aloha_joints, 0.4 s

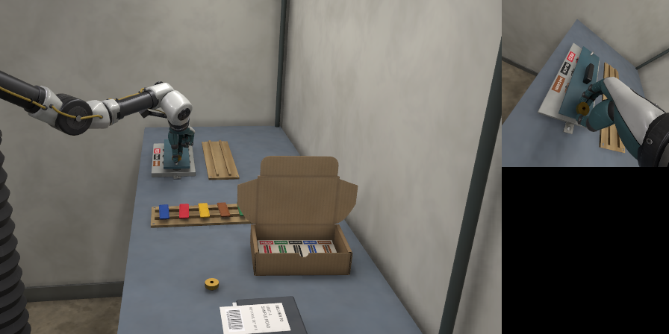R joints 51 2 47 28 -72 -47, 655 -167 62, -2 2 -100, 73 69 0, 23, tips 15 27 125, 24 65 126, 6 65 125, -10 43 57, -22 42 52. Torso joints 421. Base. Camera -321 -1393 652, 68 63 -37, 69 -73 3
[0.882, 0.028, 0.816, 0.496, -1.248, -0.818, 0.24, 0.015, 0.027, 0.125, 0.024, 0.065, 0.126, 0.006, 0.065, 0.125, -0.010, 0.043, 0.057, -0.022, 0.042, 0.052, 0.421, 0.000, 0.000, 0.000]

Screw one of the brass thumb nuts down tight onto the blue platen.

[0.886, 0.028, 0.805, 0.497, -1.243, -0.822, 0.09, 0.015, 0.032, 0.123, 0.024, 0.062, 0.125, 0.006, 0.064, 0.125, -0.010, 0.042, 0.060, -0.021, 0.041, 0.053, 0.421, 0.000, 0.000, 0.000]
